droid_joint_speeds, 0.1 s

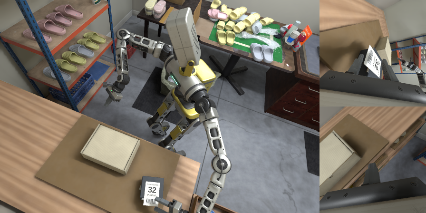R joints 100 45 -114 120 -135 57 85, 500 -134 928, 64 14 -76, 16 -99 -5, 0. L joints 41 74 -63 44 -11 80 -54, 448 515 895, 57 -75 -35, -26 -56 79, 53. Torso joints 394. Base. Camera 586 561 1912, -33 -46 -82, -89 44 11

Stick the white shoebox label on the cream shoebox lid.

[0.00, 0.00, 0.00, 0.00, 0.00, 0.00, 0.00, 1.00, 0.02, -0.01, 0.00, 0.10, -0.02, -0.10, 0.04, 0.52, 0.000, 0.000, 0.000, 0.00]
